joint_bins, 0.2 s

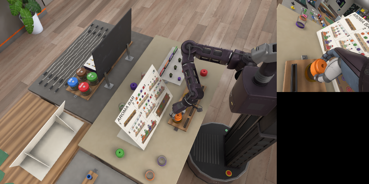R joints 93 18 -112 128 39 -72 97, 393 61 71, 0 1 -100, 89 45 1, 43, tips 13 10 105, 20 67 105, 6 66 105, -9 36 47, -19 35 43. Torso joints 662. Base. Camera 440 635 1201, 16 -53 -83, -98 -18 -8

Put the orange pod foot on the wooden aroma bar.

127 128 123 128 124 130 132 90 128 126 128 128 129 128 128 129 128 128 128 128 128 128 128 127 128 128 128
